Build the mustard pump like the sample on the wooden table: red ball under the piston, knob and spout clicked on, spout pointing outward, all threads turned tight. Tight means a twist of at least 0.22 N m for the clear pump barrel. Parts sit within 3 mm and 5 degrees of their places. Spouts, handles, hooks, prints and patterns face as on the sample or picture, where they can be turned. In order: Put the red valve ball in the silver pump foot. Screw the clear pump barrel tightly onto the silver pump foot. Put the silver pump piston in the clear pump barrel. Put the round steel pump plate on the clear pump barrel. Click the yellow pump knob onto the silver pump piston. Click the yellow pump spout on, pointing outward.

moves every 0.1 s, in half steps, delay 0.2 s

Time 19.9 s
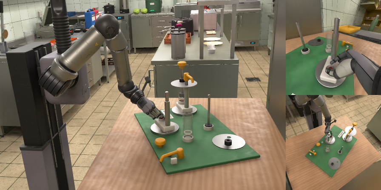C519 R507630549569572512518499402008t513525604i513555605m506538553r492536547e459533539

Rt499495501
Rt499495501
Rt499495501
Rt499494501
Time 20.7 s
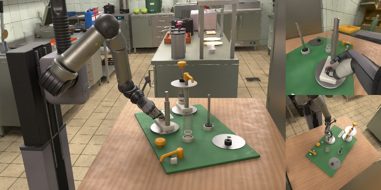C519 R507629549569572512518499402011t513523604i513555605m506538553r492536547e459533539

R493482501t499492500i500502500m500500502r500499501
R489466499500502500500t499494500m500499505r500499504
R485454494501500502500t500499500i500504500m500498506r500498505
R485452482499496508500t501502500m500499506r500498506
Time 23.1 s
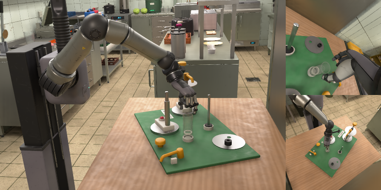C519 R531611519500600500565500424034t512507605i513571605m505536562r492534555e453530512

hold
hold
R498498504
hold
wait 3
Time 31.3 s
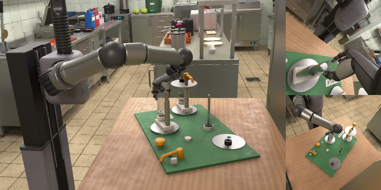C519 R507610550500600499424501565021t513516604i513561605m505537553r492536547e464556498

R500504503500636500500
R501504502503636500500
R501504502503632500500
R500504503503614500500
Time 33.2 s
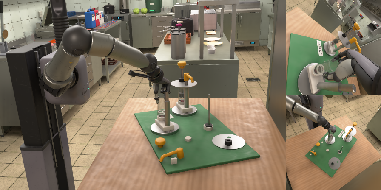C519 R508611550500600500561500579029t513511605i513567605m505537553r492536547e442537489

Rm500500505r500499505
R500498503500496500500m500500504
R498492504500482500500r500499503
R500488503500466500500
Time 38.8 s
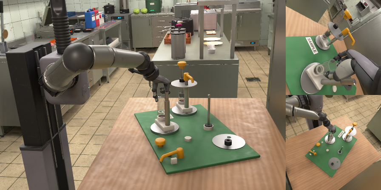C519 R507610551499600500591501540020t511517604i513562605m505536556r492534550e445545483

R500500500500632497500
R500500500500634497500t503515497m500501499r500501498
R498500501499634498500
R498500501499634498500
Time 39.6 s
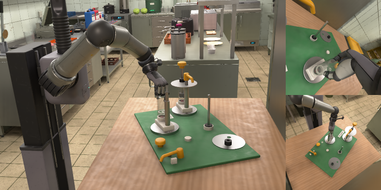C519 R508610550500600500542500409020t513516604i513561605m505537553r492535547e460536516

R497500503499634498500
R497500503500632500500
R497502503500632500500
R497502503500632500500
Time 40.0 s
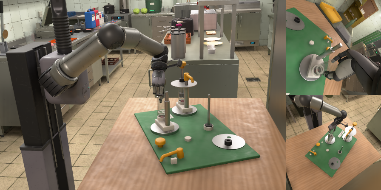C519 R507610550500600500463500407020t513516604i513562605m505537553r492535547e466543524

R500502503500634500500
R500502503500634500500
R500502503500634500500e501524442
R500502503500634500500e494532411
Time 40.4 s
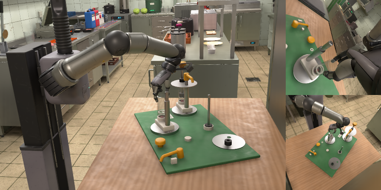C519 R507610550500600500407500462020t514516604i513561605m505537553r492535547e469548522

R500502503500634500500t500516496r500501500e484544383
R498502501500634500500e474552371
R498502501502634499500e458552368
R500502503502634499500
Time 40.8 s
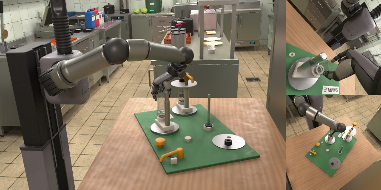C519 R507611550500600499408500540020t513516604i513561605m505537553r492536547e468555505

R500502503500636497500e428502398
R500502503500636497500
R500502503500636497500
R501502502500634497500
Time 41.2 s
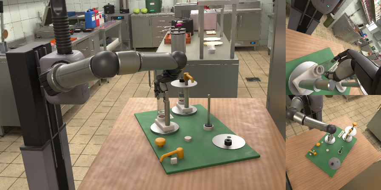C519 R507611550499600499466501594020t512516604i513561605m505537553r492536547e457556487

R500502503502620496500e432416494
R500502503502600496500
R500500500502568496500
R500500500502536499500t503517497
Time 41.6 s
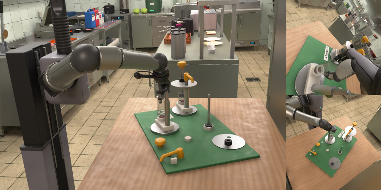C519 R507611551499600499541501591020t511516604i513561605m505537553r492536547e445544485

hold
hold
R498502501499500498500
hold
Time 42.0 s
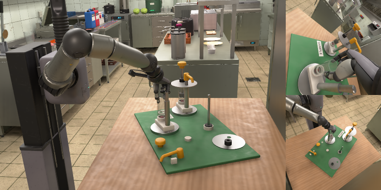C519 R507611551499600500561500579020t512516604i513561605m505537553r492536547e443538487

hold
Rt503515497i502485497
Rt501507499i500493499
Rt500499500i499500500
Rt500498500i500501500
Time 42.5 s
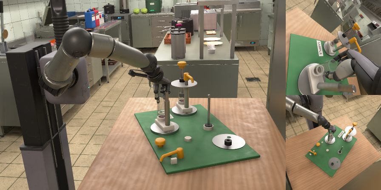C519 R507611550500600500561500579020t512516604i513561605m505537553r492536547e443538487

Rt500497500i500502500
Rt500496500i500503500
Rt500495500i500505500m500499503r500499502
R500498503i500505500m500500505r500498505
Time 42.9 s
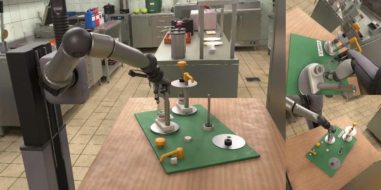C519 R507611550500600500561500579024t512514604i512564605m505537553r492536547e443538487

Ri500503500m500500506r500498506
Rm500500505r500499505
Rm500500505r500500504
R500496503500490500500
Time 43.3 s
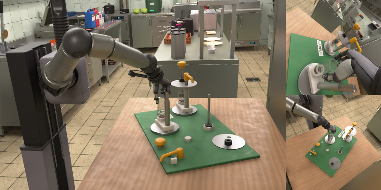C519 R507611550500600500561500580031t512510604i512569605m505537558r492534552e443538487

R498494504500476500500
R500492503500456500500
R498496501500438500500
R500498500500416500500
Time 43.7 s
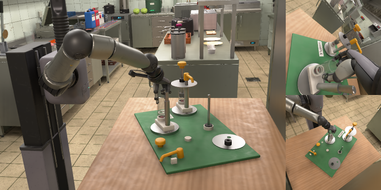C519 R507611551500600500554500584031t512509604i512569605m505537562r492534555e444542485

R498500501500394500500
R500498503500378500500
R498498504500370500500
R498498504501368502500
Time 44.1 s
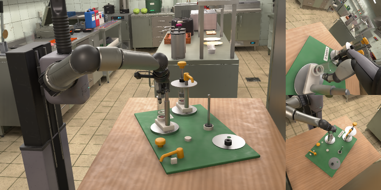C519 R507610550500600499505501600031t512509604i512569605m505537562r492534555e453554484

R497500503501368502500
R497500503500368500500
R497500503500370500500
R497498503500370500500
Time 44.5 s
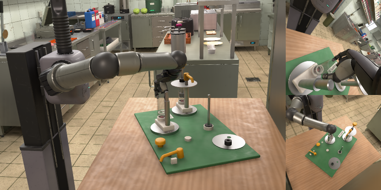C519 R508610550500600500432500574031t512509604i512569605m505537562r492534555e466560498

R497498503498370501500
R497498503498370501500e517474580
R498498501498370501500e500442578
R498498501500370500500e485418575
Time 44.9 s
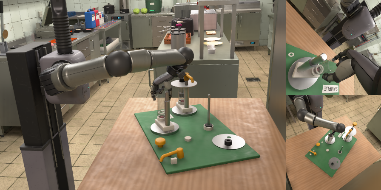C519 R507611551500600500400500504031t512509604i512569605m505537562r492534555e472560512

R497498500500368500500e471408568
R497498500500370500500e465418545
R499498498500370500500e461426528
R499498498500370500500
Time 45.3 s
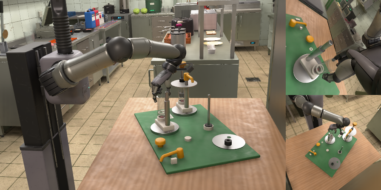C519 R507611551500600500427500432031t512509604i512569605m505537562r492534555e468546524

R499498498498370501500
R498498501498370501500
R498498501500370500500
R500498503500370500500
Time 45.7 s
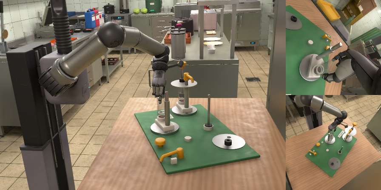C519 R508611550500600500496500400031t512509604i512569605m505537562r492534555e462537521

R498498501500370500500
R498498501500370500500
R498500501500370500500
R498500501500370500500
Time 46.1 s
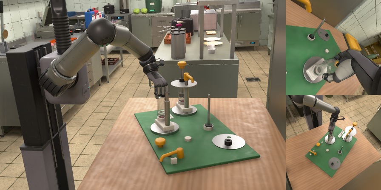C519 R508610550500600500568500427031t512509604i512569605m505537562r492534555e455534507

R498500504500370500500
R498498504500374500500
R500498503500378500500e467560416
R500498503500388500500
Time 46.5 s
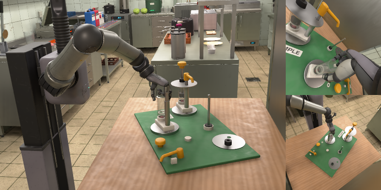C519 R507611550500600500600500496031t512509604i512569605m505537562r492534555e446539489

R501500502502404499500
R501500502500426497500
R501498502500456497500
hold
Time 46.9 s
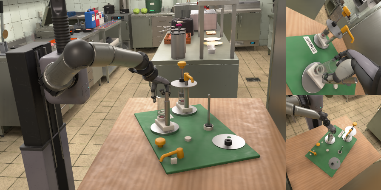C519 R507611551499600500582501557031t512509604i512569605m505537562r492534555e444549480

hold
Rt500505500i500495500
hold
Rt500505500i500495500
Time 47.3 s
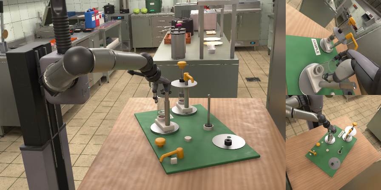C519 R508610550500600500574500568031t512509604i512569605m505537562r492534555e444551479

Rt500504500i500495500
Rt500504500i500495500
Rt500504500i500498500
Rt501503500i501496500
Rt501509498i501490498m500500498r500500498
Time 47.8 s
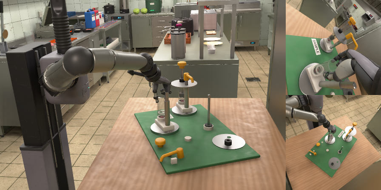C519 R508610550500600500574500567021t512516604i513562605m505537561r492534554e444551479

Rt501515497i502484496m500500497
Rt501515497r500500497
R500500503500510500500t501516497i502484496m500500497
R498500501498534501500m500500497r500500498
R497502503498562501500r500500498
R497502503498588501500m500500497r500500498e509448542
R498504501500604500500
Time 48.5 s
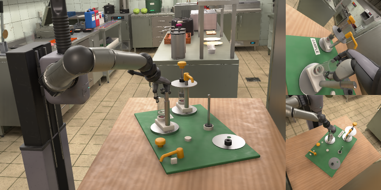C519 R508611550500600500581500559020t512516604i513561605m506537557r492534552e444547481

R498506501499616498500t504516497m500500498r500500498
R498506501499622498500m500500498r500500498
R498508501499626498500
R498508501499626498500
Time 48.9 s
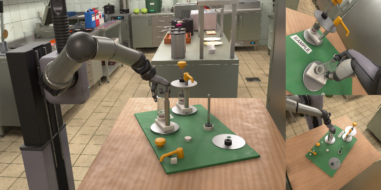C519 R508611550499600500600501501020t512517604i513561605m506537555r492534549e448538492

R498510501499626498500t502515497m500501499r500501499
R500510503500626500500
R500512503500626500500
R498512501500626503500
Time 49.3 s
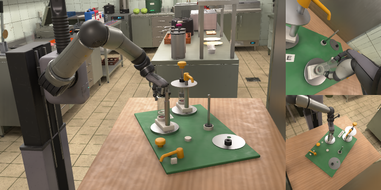C519 R508611550501600500574500432020t512516604i513561605m506537553r492535548e456534510

R497514503500626503500t503516497r499501499
R497516503500626503500
R497516503500624503500
R498518504501624502500
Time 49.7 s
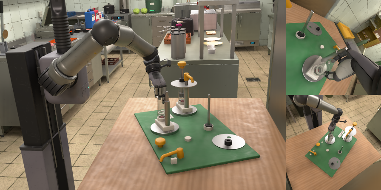C519 R507611550501600500507500400021t512516604i513561605m506538553r491536547e463538522

R498518504501624502500
R500518503501622502500
R500518503500606503500
R500518503501590502500
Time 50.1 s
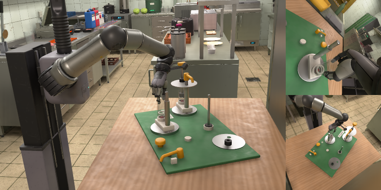C519 R507612550501600500438500422021t513516604i513561605m506538553r491536547e468545526

R500518503501584502500
R500518503501586502500
R501516504503586503500
R501516504504584502500t506516497e502524452
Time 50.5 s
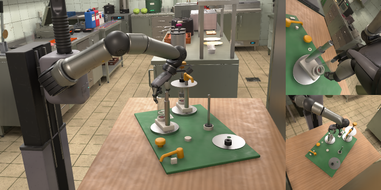C519 R507612550501600499406501467021t509516604i514560605m506538553r491536547e470548523

R501516504503576500500e501530442
R501514504503564500500e500532440
R501512502501542502500e500524459
hold
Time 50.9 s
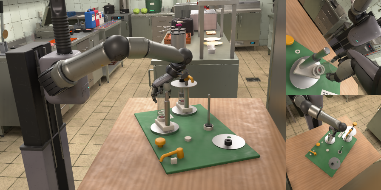C519 R507613551501600499401501513020t505517603i514560605m506538553r491536547e469552515

Rt513515498
hold
hold
R501514502501512502500e503514487
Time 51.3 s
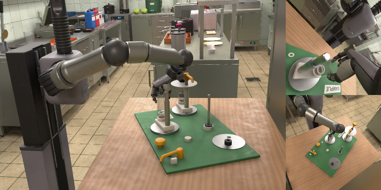C519 R507613550501600499403501526019t502517603i514560605m506538553r491536547e469553512

R501516502501520502500t515515498e501522476
R501516502501528502500e499526467
R502516499501528502500e497526466
R502516499501522502500e497520474
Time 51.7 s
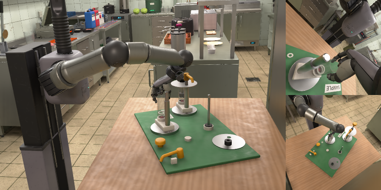C519 R507613551501600499405501532019t502517603i514560605m506538553r491536547e469555509

Rt517516498e500516484
hold
hold
hold
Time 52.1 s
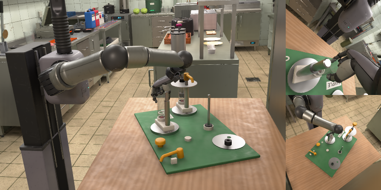C519 R507613551500600499409501542020t503516603i514559605m506538553r491536547e469556506

R503514500501482502500
R503512500500460500500t513513499i500490498
R503510500500444500500t504504500i500496499
R502508499500442500500t497500500i500501500
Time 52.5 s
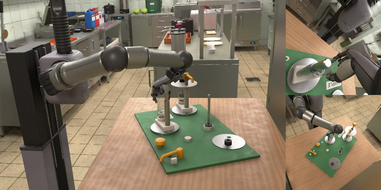C519 R507613551500600500407500536020t505516603i514559605m506538553r491536547e470557508

R502508499501458502500t496498499i500501500
R502508499501474502500t496497499i500502500
R500506497501464502500t498495499i500503500
R501504494501442502500t504496500i500506500m500499505r500499504
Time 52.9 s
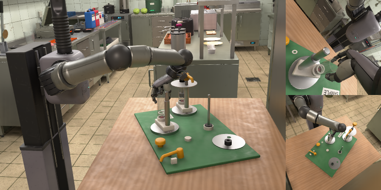C519 R507613551500600499400500508023t504514603i514562605m506538552r491536547e471557513

R502502496500416500500t506498501i499506500
R502502499502398499500t508499501m499499509r501499504e498470541
R500500500503388500500r501499505e487446547
R499500498501384502500m499500506e477432548
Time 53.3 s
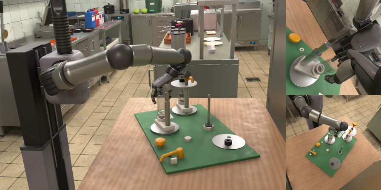C519 R507613551500600499404500473029t508510603i514567605m506537556r491535550e472556518

R499500498501384502500t502500501m500501507r500499504e469428538
R499498498501384502500m500501508
R499498498501384502500m500502507
R499498498501386502500
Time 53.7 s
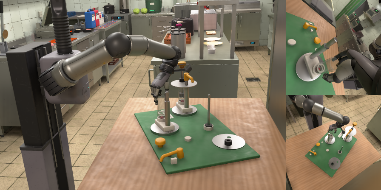C519 R507613551501600499443500418030t512510604i513568605m505536563r492534555e467544525

R500496500500402500500m500501504
R500494500500420500500m499501503
R500480503500438500500
R500464503500450500500m500500496
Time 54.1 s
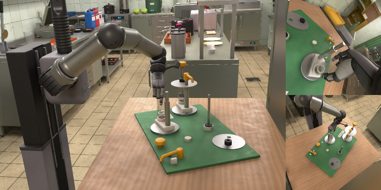C519 R507612550500600500503500400030t512510605i513568605m505537568r492534555e463538520

R498452504500454500500m500500496
R498446504500456500500t500499500i499502501m500500496
R497446505500456500500m500499496
R497446505500456500500t500497499i499502500
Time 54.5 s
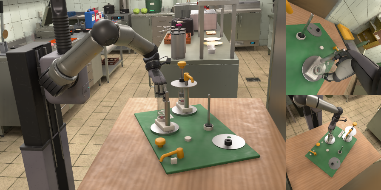C519 R507606550500600500535499406031t512510605i513569605m505538566r492534555e458534515

R496448508500458500500t500498500i500501500
R496452508500460500500
R498466507500472500500
R498482504
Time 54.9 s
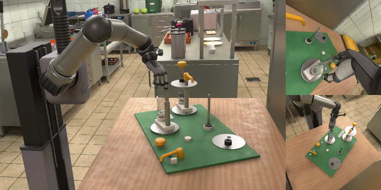C519 R507597551500600500558500418034t512507604i512571605m505537562r492534555e453531510

hold
hold
hold
hold
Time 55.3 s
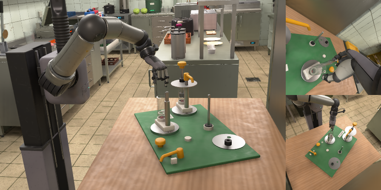C519 R507594552500600500565500424034t512507605i513571606m505537562r492534555e451530508

Rt500498500i501503500m500500503
Rt500493500i503509500m500503518
Rt500487500i505512500m499523537
Rt501485499i505514499m500544539
Rt501488498i505509499m500548525
Ri503505499m502532507
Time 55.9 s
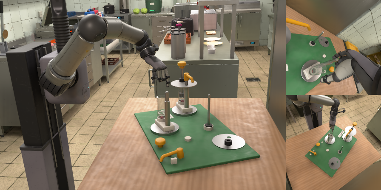C519 R507594552500600500565500424061t512496605i517584606m503554598r492534555e452530508

Rm501517499
hold
Rm500504500
R506500501t500502501i500499501m500499501
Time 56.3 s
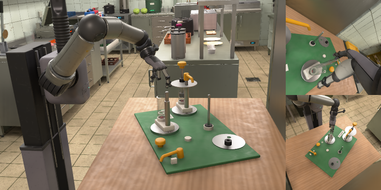C519 R507594552500600500565500424080t513489603i520589604m505588605r492534555e452530508

R523502496
R542506494t500505501i500497500m500499500
R555506491t500509502i500498501m500498500r500500499
R561506489t500502500i500499500m500499499r500501500
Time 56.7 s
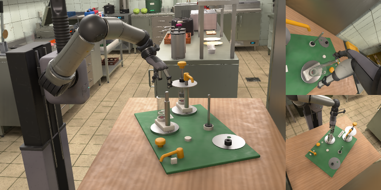C519 R510594551500600500565500424080t513491604i520587605m505588606r492534555e453531509

R561506489t500503500i500496500m500495500r500500501
R561508489500500500500m500495500r500500501
R564508489m500495500
R565508488t500507500i500497499m500495500
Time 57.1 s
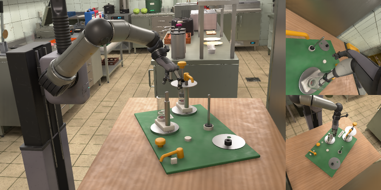C519 R521596549500600500565500424075t513495604i520582606m505584605r492534556e457535511

R565506488i500495500m500495500
R564506489t499499499i500494500m500495500
R564506489t499490498i500495500m500495500
R564508489i500494500m500495500
